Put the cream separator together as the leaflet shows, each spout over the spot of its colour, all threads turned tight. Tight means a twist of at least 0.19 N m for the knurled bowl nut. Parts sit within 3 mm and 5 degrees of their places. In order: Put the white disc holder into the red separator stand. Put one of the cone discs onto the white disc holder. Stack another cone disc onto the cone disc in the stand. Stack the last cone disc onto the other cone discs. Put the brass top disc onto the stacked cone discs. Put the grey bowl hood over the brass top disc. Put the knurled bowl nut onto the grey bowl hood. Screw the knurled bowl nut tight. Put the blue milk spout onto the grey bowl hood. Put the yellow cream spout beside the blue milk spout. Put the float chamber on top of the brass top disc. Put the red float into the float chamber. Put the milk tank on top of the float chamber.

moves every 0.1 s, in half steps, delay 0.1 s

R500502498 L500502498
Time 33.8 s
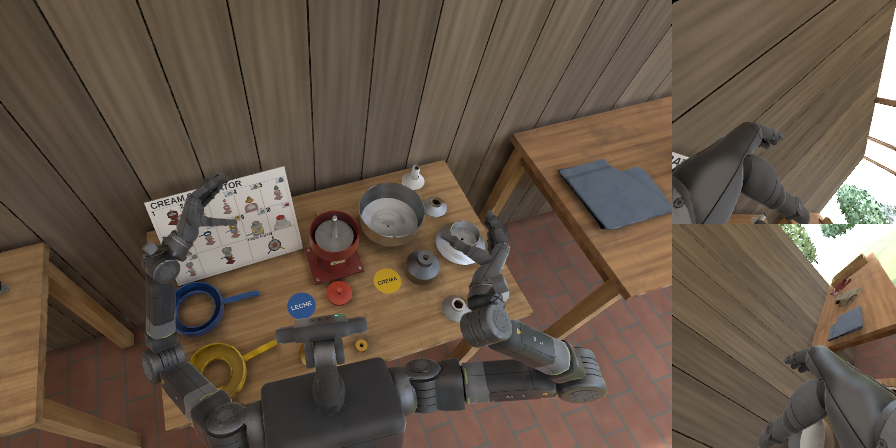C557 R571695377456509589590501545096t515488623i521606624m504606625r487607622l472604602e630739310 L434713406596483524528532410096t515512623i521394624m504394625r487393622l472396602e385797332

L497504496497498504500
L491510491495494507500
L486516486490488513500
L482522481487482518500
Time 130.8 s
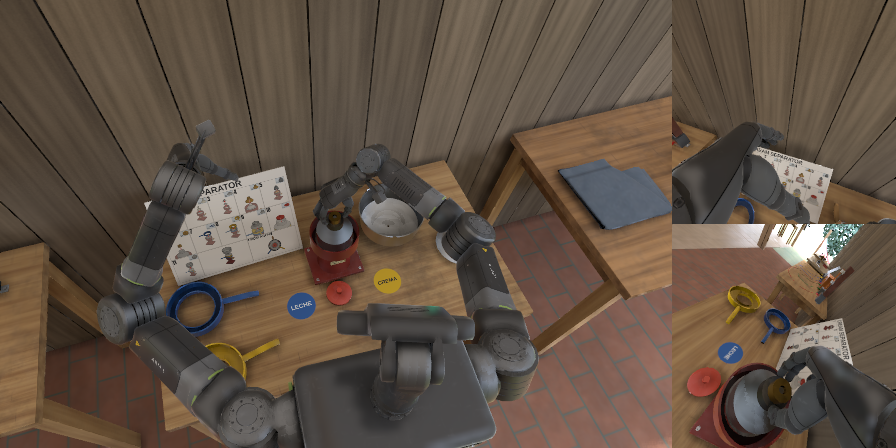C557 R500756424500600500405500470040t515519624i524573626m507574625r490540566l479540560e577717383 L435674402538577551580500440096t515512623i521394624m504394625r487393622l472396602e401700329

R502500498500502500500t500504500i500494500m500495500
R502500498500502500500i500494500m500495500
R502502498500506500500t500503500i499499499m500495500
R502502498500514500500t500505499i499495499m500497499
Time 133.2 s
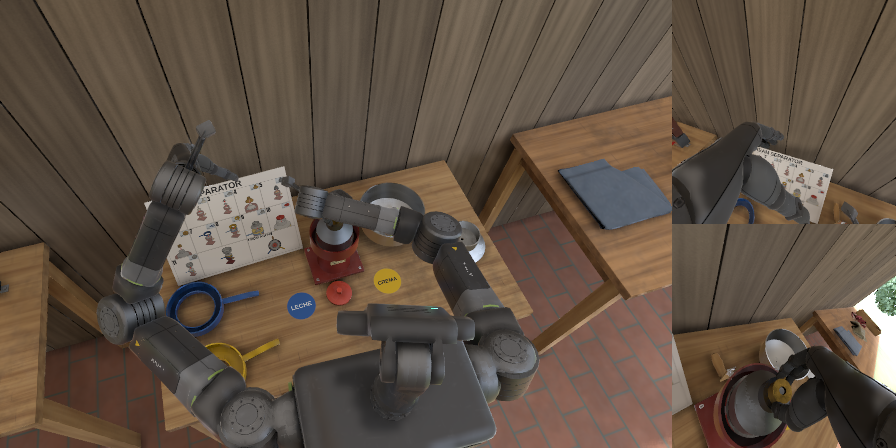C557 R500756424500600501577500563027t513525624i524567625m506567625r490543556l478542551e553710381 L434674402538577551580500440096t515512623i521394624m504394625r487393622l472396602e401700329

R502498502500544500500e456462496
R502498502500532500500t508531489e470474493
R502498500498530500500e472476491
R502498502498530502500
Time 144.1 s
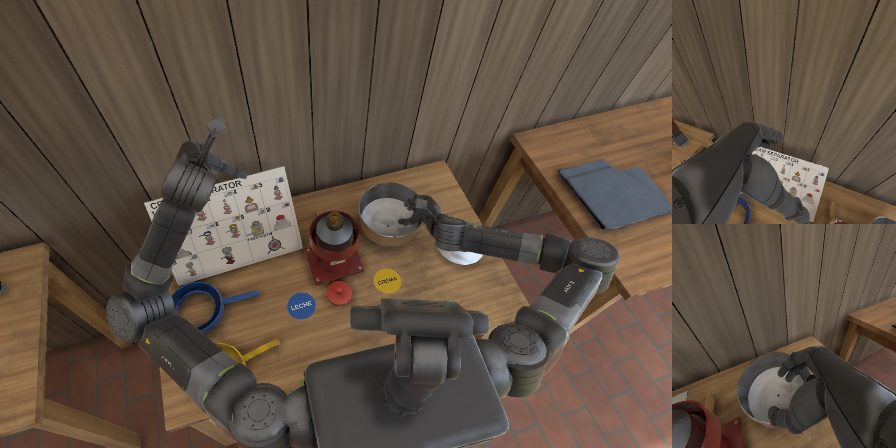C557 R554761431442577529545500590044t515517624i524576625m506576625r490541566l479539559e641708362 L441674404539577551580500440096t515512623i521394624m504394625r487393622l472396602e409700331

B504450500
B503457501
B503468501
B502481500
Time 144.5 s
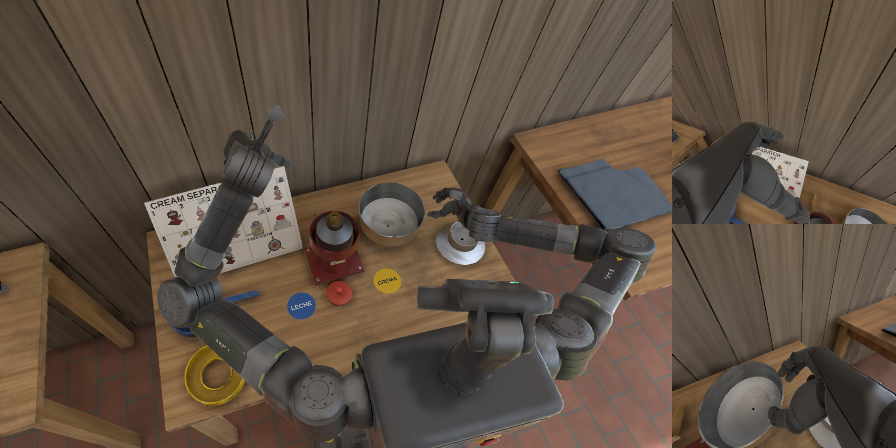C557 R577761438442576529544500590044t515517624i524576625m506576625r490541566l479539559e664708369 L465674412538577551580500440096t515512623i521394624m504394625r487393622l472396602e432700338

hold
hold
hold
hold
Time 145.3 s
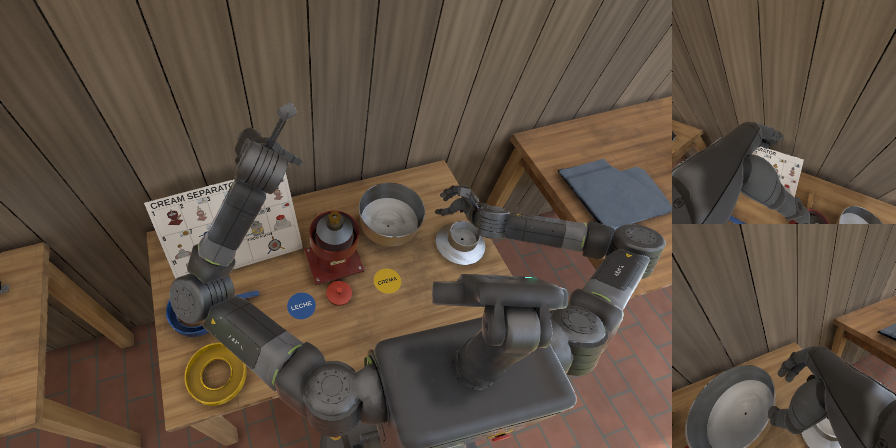C557 R580761439442576529545500589044t515517624i524576625m506576625r490541566l479539559e665709370 L467674413538577551580500440096t515512623i521394624m504394625r487393622l472396602e434700339

hold
Lr500501500
Li501500500m501500500r500518501l500505503
Li502500500r501547490l503533506
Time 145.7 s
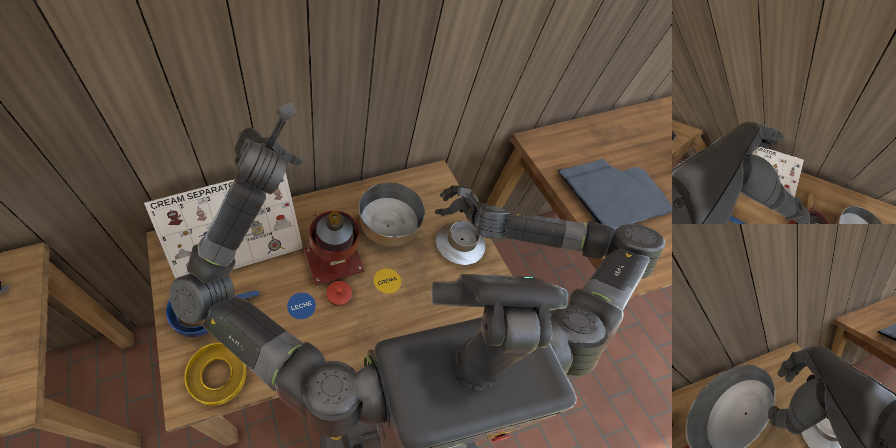C557 R579761439442576529545500589044t515517624i524576625m506576625r490541566l479539559e665709370 L467674413538577551580500440096t515512623i521394624m504394625r487394622l472396602e434700339

Li502500500m502500500r502562461l507560489
Lr502543450l507557460
Lr501517458l502529455
Ll500504471
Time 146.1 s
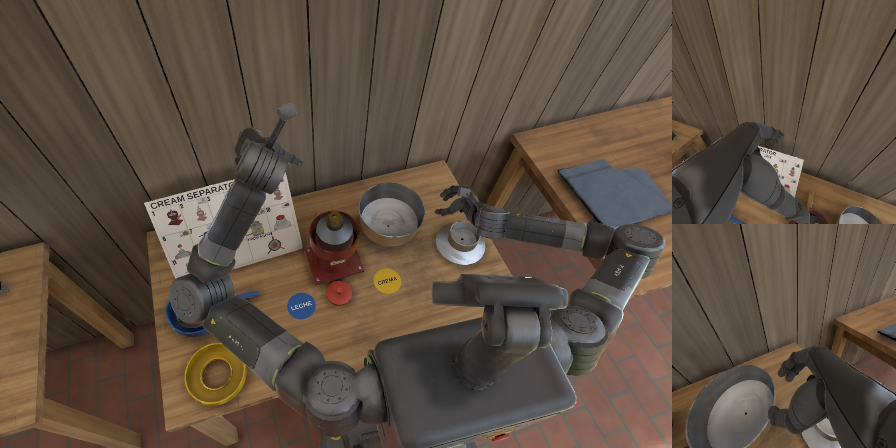C557 R579761439442576529545500589044t515517624i524576625m506576625r490541566l479539559e665709370 L467674413538577551580500440096t515512623i523394624m506394625r490459573l478463571e434700339

Lr501501493l500498489
L500502498t500498501i500505501m500502500
L490516492500496500500t500493501i500511501m500508500l501500498e487504483
L479534483500492500500t500489501i501514501m500512500e476512465
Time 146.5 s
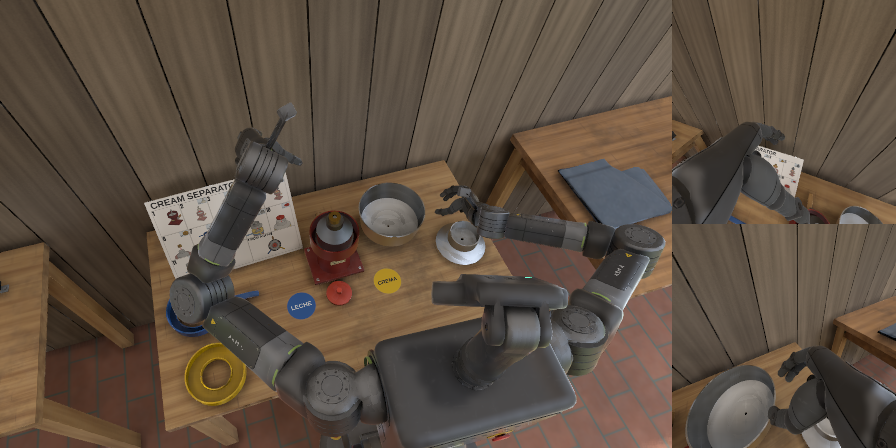C557 R580761439442576529545500589044t515517624i524576625m506576625r490541566l479539559e665709370 L466675412538577552581500441096t515509624i523401625m506397625r490460566l478461560e433700338

L465554473498488498500t500487501i501512500m500512500
L455568468498482496500t500488500i500511500m500512500
L446582462498476496500t500488500i500511500m500512500
L444588460498474498500t500488500i500512500m500512500
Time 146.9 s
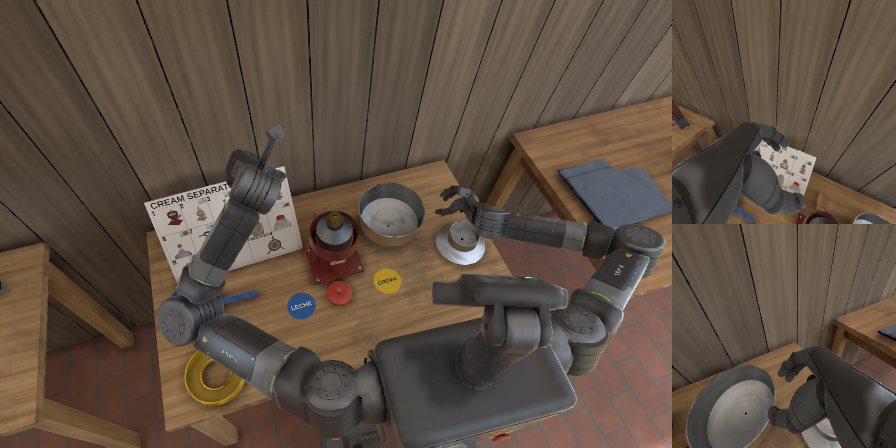C557 R579761439442576529545500589044t515517624i524576625m506576625r490541566l479539559e665708370 L459686407534577554586498450068t515496625i524414626m506411625r491460566l479461560e428705330

L442590458498470496500t500488500i500512500m500512500
L442590458498468496500t500489500i500511500m500512500
L442588458498468496500t500491500i500506500m500510500
L442590458498466496500t500493500i500503500m500505500
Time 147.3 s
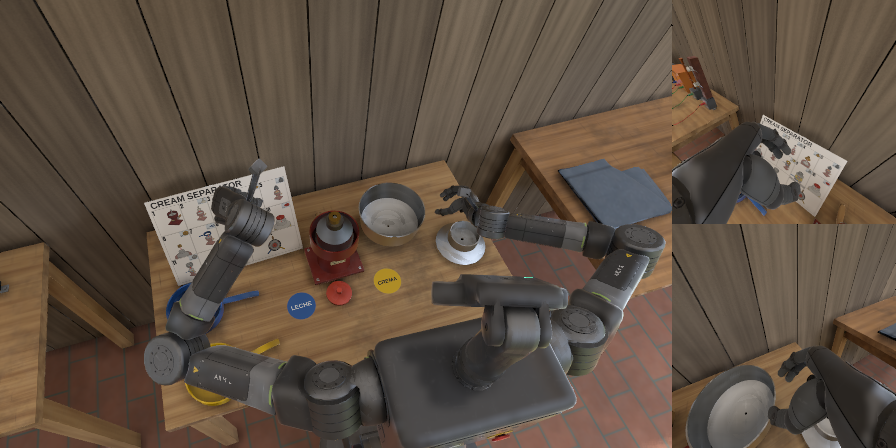C557 R579761439442576529545500589044t515517624i524576625m506576625r490541566l479539559e665708370 L446705399523577560595495469039t515481625i524429626m506426625r491460566l479461560e423714313

L442590460498464494500t500497500m500503500e487508424
L442590460498462494500t500500499i500502500e489500430
L442590460498462494500t500495499i500504499m500504499r500499498l500500499e493498438
L444590460498462496500t500499500i500501500m500501500r499500500e496498448
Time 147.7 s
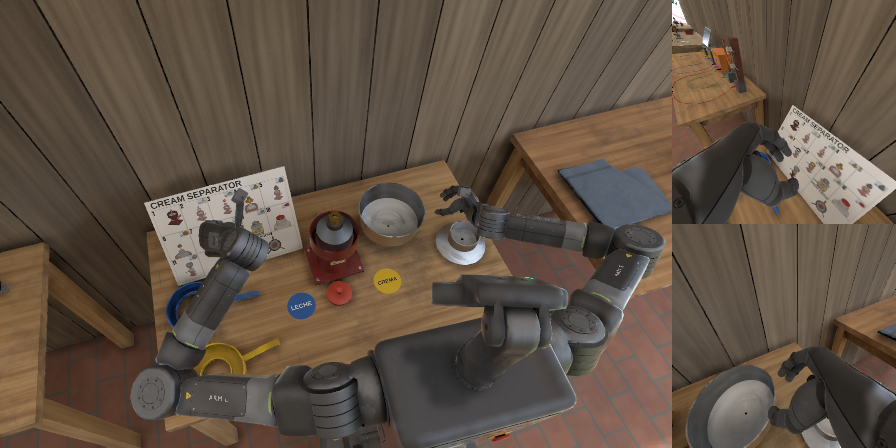C557 R579761439442576529545500589044t515517624i524576625m506576625r490541566l479539559e665709370 L434723391510577563599491495031t515477624i524431626m506431625r491460566l479461560e420716297

L444590460500462496500t500495499i500502499m500502499r500500499
L444590460500462494500t500501500i500498500m500499500r500500501
L442590460500460494500
L442590462500460494500
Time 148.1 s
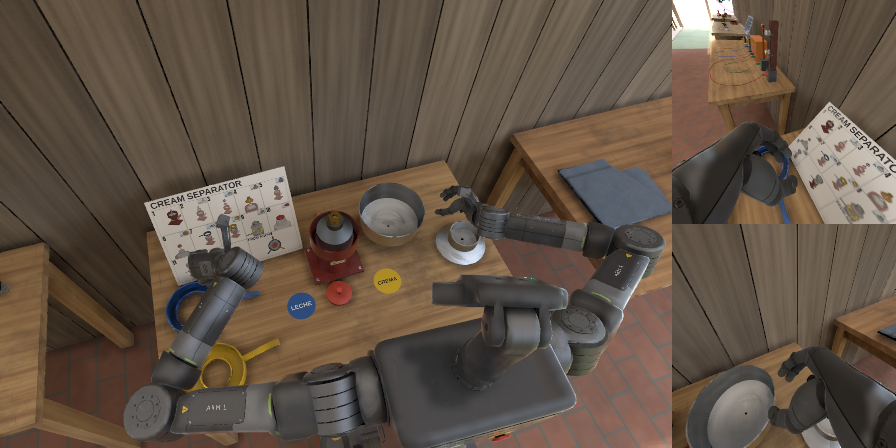C557 R579761439442576529545500589044t515517624i524576625m506576625r490541566l479539559e665709370 L421742383496577564597487522026t515474624i524433625m506432625r490460566l479461559e419715287

L442590462500462494500t500501501
L444590462502464496500
L442592460502464496500
L444590460502464496500e508520492
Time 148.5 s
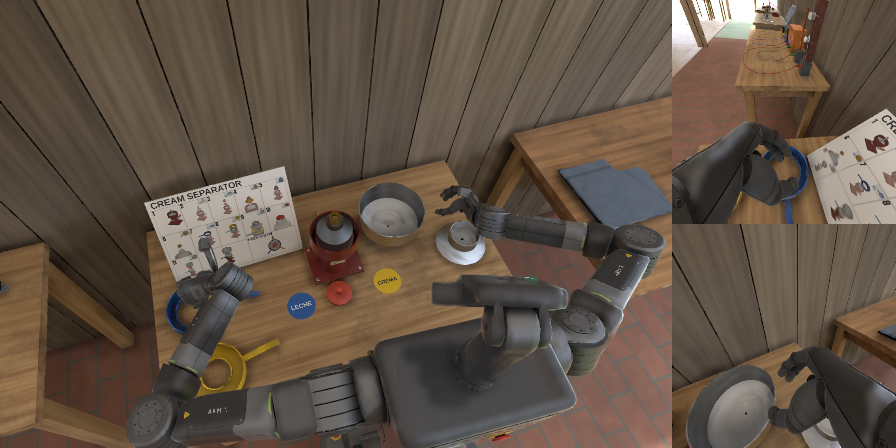C557 R579761439442576529545500589044t515517624i524576625m506576625r490541566l479539559e665709370 L409761375482576562587483547029t515476625i524431625m506432625r490460566l479461559e421718282

L442588462502466496500e512530493
L444590464502468496500e526558489
L444592462502470496500e539580486
L444592462502472498500e550588488
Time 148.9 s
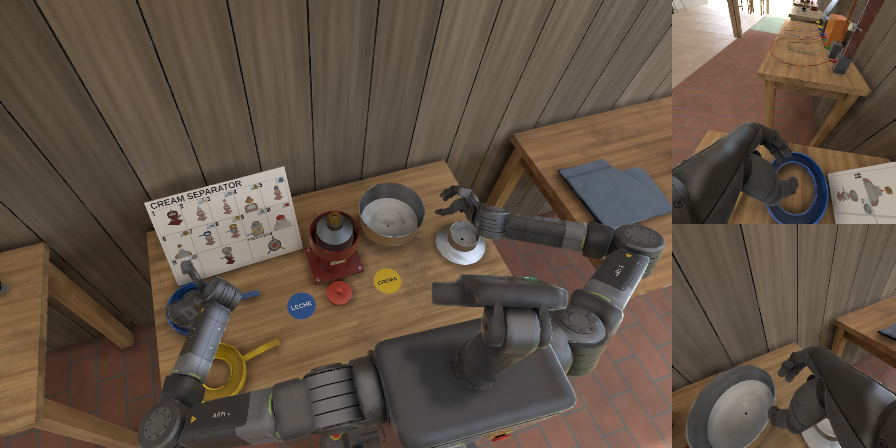C557 R579761439442576529545500589044t515517624i524576625m506576625r490541566l479539559e665708370 L395782366469576556571479567029t515476625i524431625m506432625r490460566l479461559e426730280

L446586464502476498500e556588494
L455580470502480498500e558584501
L467566477502486500500e550566506
L481550487500492500500e540548508
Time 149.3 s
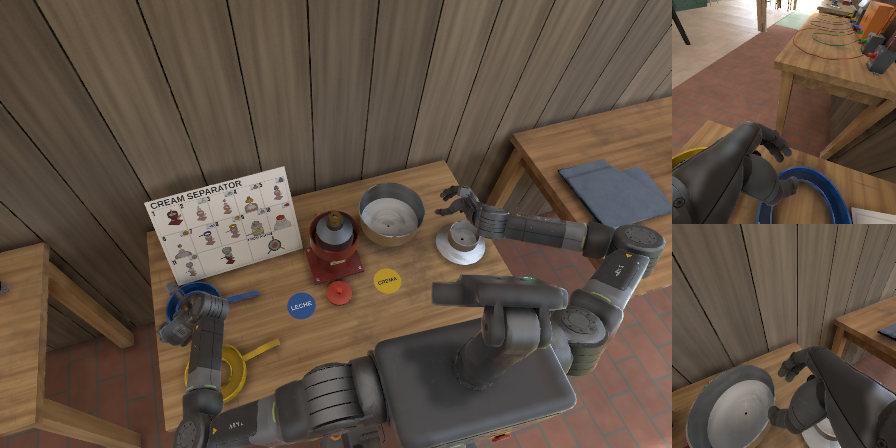C557 R579761439442576529545500589044t515517624i524576625m506576625r490541566l479539559e665708370 L385797360463576553561477576029t515476625i524431625m506432625r490460566l479461559e434743279

L492528494e524526507
L498510500
hold
hold
hold
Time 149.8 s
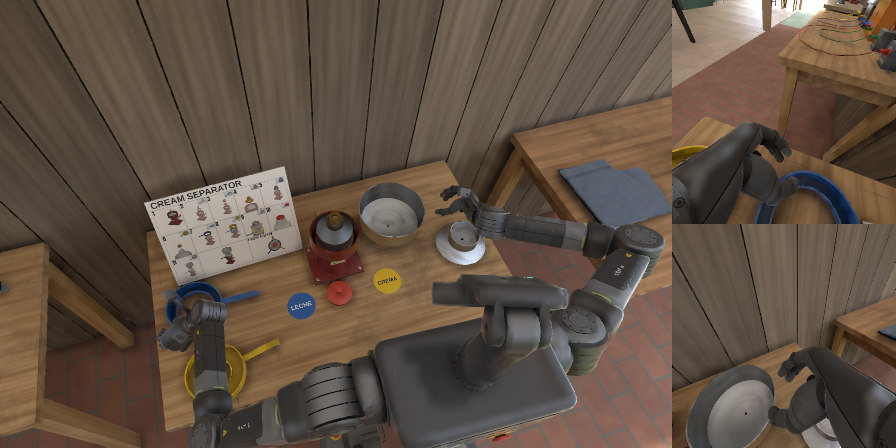C557 R579761439442576529545500589044t515517624i524576625m506576625r490541566l479539559e665708370 L384802359461576552559477578029t515476625i524431625m506432625r490460566l479461559e440749280

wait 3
L500500502
hold
L500500500
hold
hold
L498516502t500494499i500504500m500504500
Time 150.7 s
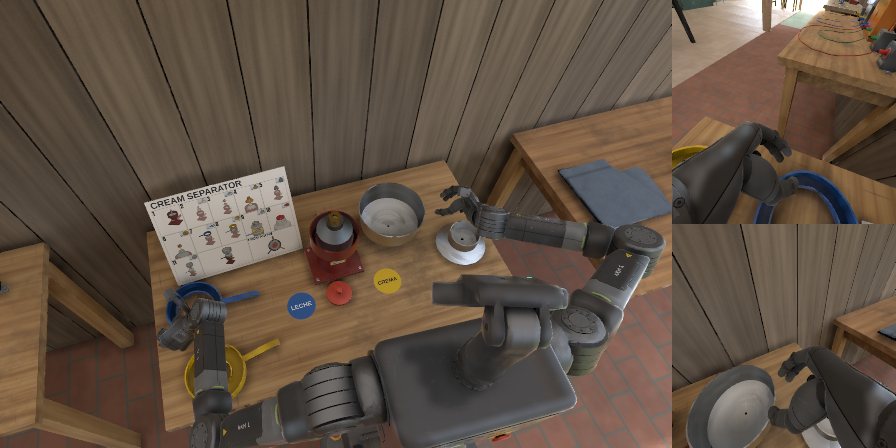C557 R579761439442576529545500589044t515517624i524576625m506576625r490541566l479539559e665708370 L384801359461576552559477578029t515476625i524431625m506432625r490460566l479461559e440749280

L496534506
L496550506t500495500i500504500m500504500
L496556506500500502500t500497500i500504500m500504500
L496550504t500497500i500504500m500504500
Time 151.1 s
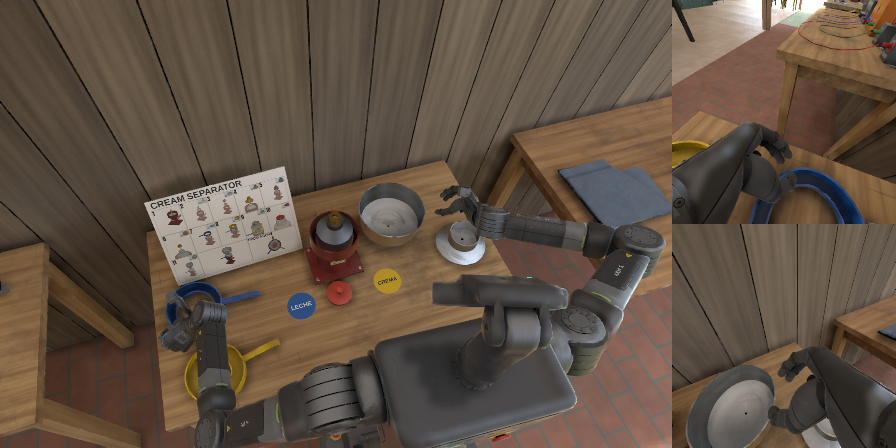C557 R579761439442576529545500589044t515517624i524576625m506576625r490541566l479539559e665708370 L382810360461576552559478578018t515470624i524436625m506436625r490460566l479461559e443752284

L500538502t500497500i500504500m500504500
L500520500t500497500i500504500m500504500
L500510500t500497500i500504500m500504500
L500502500t500496500i500505500m500504500
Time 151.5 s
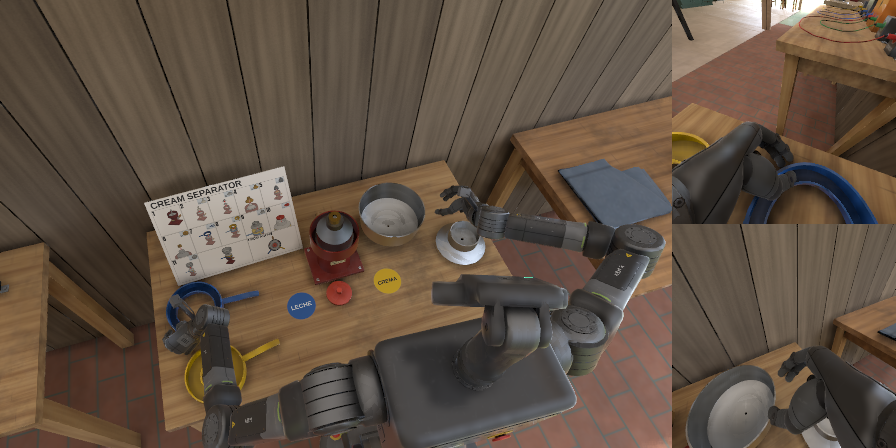C557 R579761439442576529545500589044t515517624i524576625m506576625r490541566l479539559e665708370 L382815360461576552559478578011t516467624i524441625m506441625r490460566l479461559e444754285

Li500505500m500504500
Lt499496500i500505500m500504500
Lt499496500i500505500m500504500
Lt500496500m500502500
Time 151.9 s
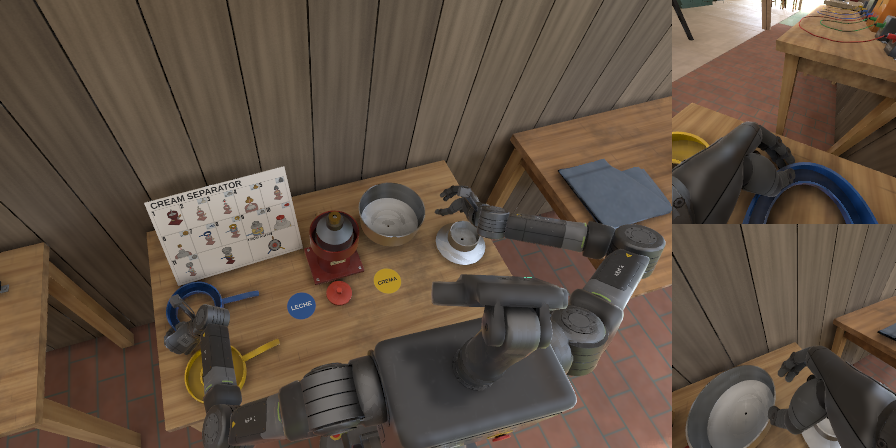C557 R579761439442576529545500589044t515517624i524576625m506576625r490541566l479539559e665708370 L382815360461576552559478578002t515463624i524446626m506445625r490460566l479461559e444754285

Lt501489496i498505498m500505497r500500499
Lt503476489i497510495m499510494r500500497l500500497
Lt505467482i496515492m499515491l501500497
Lr500500497
